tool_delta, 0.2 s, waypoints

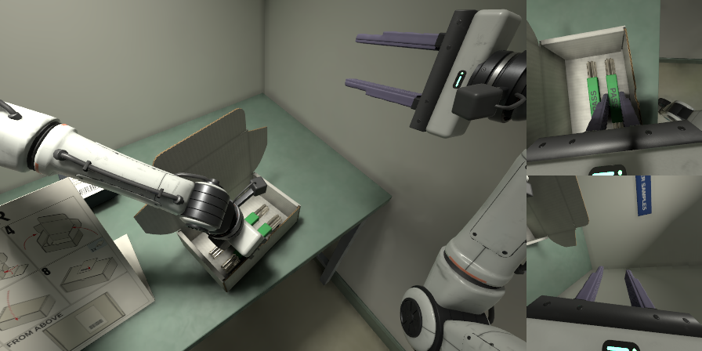R 153 189 389, -53 26 81, 11 -93 36, 52. L -25 561 270, 24 94 25, 72 0 -69, 25. Base. Head 2 50. Camera 582, 0 77 64, 100 0 0

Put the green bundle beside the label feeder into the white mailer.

R500500500 L500500500500500500510 B500500500 E499500
